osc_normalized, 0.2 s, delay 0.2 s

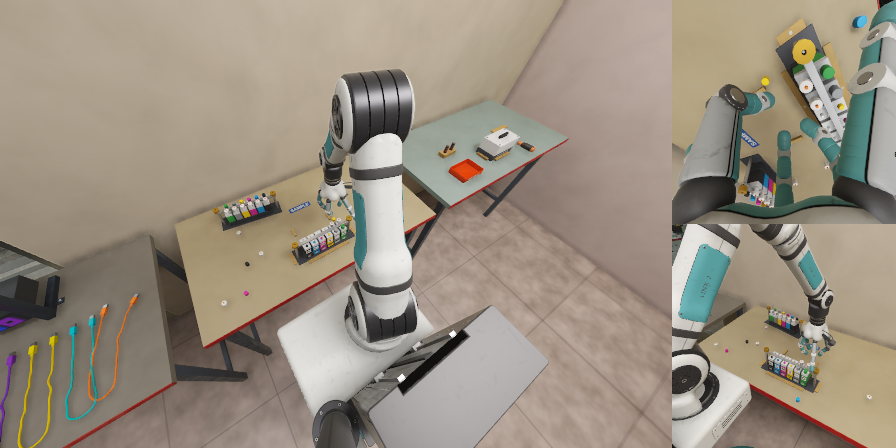R 509 -158 147, 0 0 -100, -5 100 0, 42, tips 0 -30 147, 109 -35 133, 17 23 147, -16 23 147, -110 -35 132. Base. Camera 3 148 861, 49 -31 -82, -53 -85 0

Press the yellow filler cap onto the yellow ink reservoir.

[0.044, -0.034, -0.215, 0.000, 0.004, 0.109, 0.48, 0.000, 0.000, 0.000, 0.000, 0.000, 0.000, 0.000, 0.000, 0.000, 0.000, 0.000, 0.000, 0.000, 0.000, 0.000, 0.000, 0.000, 0.000]
